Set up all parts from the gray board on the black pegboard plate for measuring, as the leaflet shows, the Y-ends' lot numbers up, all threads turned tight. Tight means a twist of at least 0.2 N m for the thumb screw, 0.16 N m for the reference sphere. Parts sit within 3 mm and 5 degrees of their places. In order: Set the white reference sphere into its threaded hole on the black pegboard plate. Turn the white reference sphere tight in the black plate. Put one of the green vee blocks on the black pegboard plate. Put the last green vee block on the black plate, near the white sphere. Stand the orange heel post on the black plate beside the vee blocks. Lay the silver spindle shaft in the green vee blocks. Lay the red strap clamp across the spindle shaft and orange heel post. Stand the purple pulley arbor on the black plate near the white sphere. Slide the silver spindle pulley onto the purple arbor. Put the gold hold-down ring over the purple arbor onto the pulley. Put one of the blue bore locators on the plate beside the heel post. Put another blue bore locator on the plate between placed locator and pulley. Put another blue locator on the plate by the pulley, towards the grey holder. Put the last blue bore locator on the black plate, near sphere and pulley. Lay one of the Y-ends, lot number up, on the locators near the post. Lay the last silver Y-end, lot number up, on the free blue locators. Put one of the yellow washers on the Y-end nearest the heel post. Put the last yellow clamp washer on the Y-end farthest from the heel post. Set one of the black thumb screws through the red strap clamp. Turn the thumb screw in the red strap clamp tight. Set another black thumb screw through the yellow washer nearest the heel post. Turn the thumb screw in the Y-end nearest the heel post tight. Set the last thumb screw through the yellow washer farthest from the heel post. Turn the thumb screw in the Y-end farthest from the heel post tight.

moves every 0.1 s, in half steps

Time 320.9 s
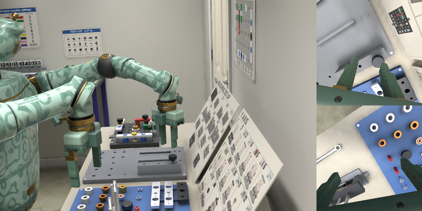C516 R442612487500600500532500595110e392563435 L499629570499600500573501432039e446564622

L519526465499462497500
L509522489499474497500
L504508498
hold
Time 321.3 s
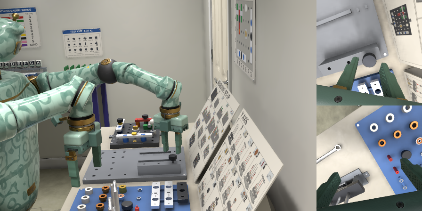C516 R442612487500600500532500595110e392563435 L500633567500600500583500444039e447568616

hold
L499510502
L499522502
L499526502
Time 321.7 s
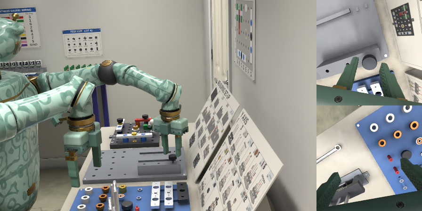C516 R442612487500600500532500595110e392563435 L500636567501600500583500444039e447569616

L500522500
L500512500
hold
hold
L497498501500500500461
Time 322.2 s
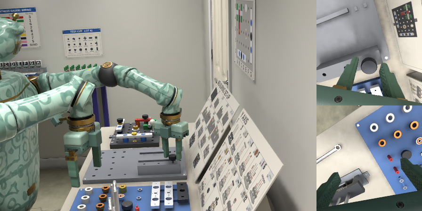C516 R442612487500600500532500595110e392563435 L501638567501600500583499444039e448571616

hold
L500500500
hold
L500496500
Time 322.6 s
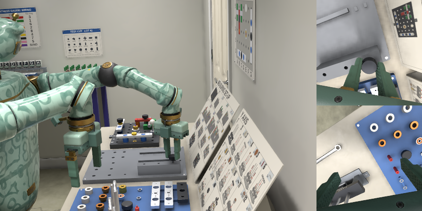C516 R442612487500600500532500595110e392563435 L501638567501600500583500444026e448571616

L500484500
L498470499
L497460501
L497456501
